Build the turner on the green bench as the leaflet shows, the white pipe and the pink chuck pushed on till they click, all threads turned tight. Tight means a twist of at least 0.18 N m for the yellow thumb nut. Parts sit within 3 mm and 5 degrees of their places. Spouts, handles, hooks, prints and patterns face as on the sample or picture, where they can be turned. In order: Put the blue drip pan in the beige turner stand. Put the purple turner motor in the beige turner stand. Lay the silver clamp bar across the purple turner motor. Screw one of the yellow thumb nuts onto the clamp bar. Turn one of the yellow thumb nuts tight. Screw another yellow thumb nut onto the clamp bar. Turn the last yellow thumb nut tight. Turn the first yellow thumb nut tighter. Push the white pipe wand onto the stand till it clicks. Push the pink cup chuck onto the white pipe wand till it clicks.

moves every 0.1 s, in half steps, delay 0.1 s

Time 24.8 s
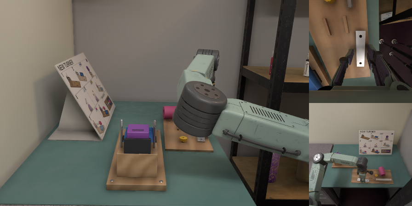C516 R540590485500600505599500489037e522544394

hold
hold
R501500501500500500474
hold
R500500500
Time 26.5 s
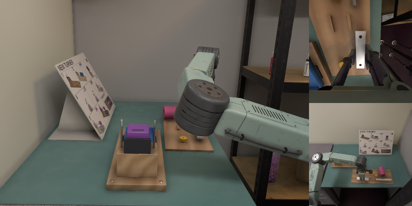C516 R538587482497600507600503496024e523542391

R423436413520436520500
R419434409521432516500e544480390
R418434407521430510500
R420436410518434504500
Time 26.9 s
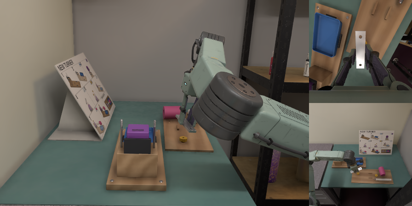C516 R523573465478596515590514541024e532536368

R420436410516434496500
R421436407513434487500
R422438406509434483500
R422438406503432477500
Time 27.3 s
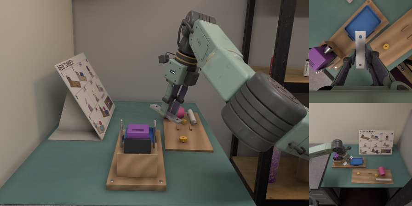C516 R506560445473595515560505580024e541533353

R428444406499434473500
R442466412495442474500
R459490420493450479500e503490506
R479510447493464484500e499500501
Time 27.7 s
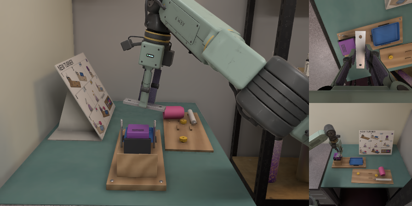C516 R491549425487599506517497599024e545526353

R492520472494478491500
R499520490496490496500
R501512499497496497500
R501506501499498499500
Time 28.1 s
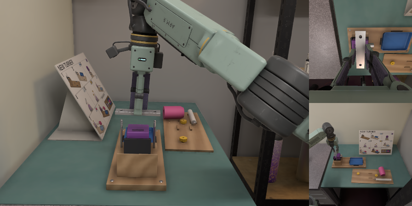C516 R489551417494600501497499600024e545526352

hold
R500500500
hold
hold
R500508500
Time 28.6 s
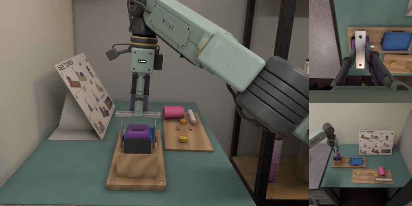C516 R489552417494600500496500600024e545526353

R500514500
R500518500
R500516500
R500520500
